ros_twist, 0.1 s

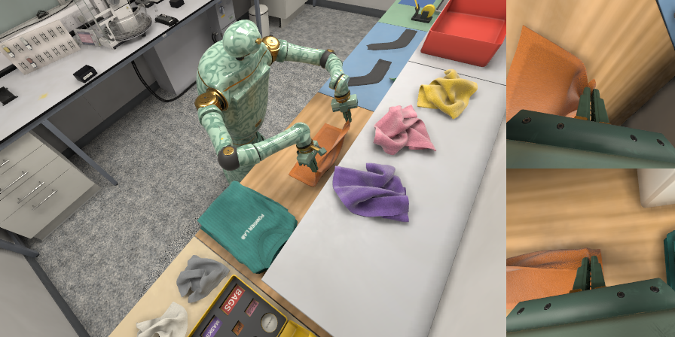R 589 -169 119, 38 0 -92, 7 -100 3, 4. L 592 172 120, 39 0 -92, 87 33 37, 4. Base. Camera 817 -755 1054, -41 39 -82, 81 58 -12

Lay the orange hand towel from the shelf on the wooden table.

right_twist: {linear: {x: -0.083, y: 0.007, z: -0.019}, angular: {x: 0.00, y: -0.12, z: 0.02}}
right_gripper: {position: 0.000}
left_twist: {linear: {x: -0.093, y: 0.006, z: -0.014}, angular: {x: -0.01, y: -0.23, z: 0.00}}
left_gripper: {position: 0.000}
cmd_vel: {linear: {x: 0.000, y: 0.000}, angular: {z: 0.00}}
